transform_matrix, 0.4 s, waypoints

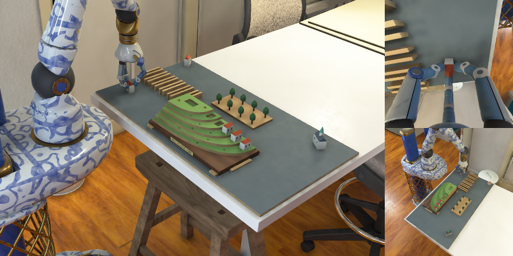R 385 127 42, -1 1 -100, -77 64 1, 19, tips 0 -18 147, 16 9 147, -13 8 147. Base. Camera -448 -1133 864, 55 62 -55, 76 -65 4
matrix: -0.640 -0.768 -0.006 0.385 -0.768 0.640 0.006 0.127 -0.001 0.008 -1.000 0.042; gripper: 0.019; thumb: 0.000 -0.018 0.147; index: 0.016 0.009 0.147; middle: -0.013 0.008 0.147
base: 0.000 0.000 0.000

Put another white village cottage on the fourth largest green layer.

matrix: -0.668 -0.744 -0.012 0.387 -0.744 0.668 0.007 0.117 0.003 0.013 -1.000 0.063; gripper: 0.002; thumb: 0.000 -0.011 0.145; index: 0.008 0.004 0.144; middle: -0.011 0.007 0.145
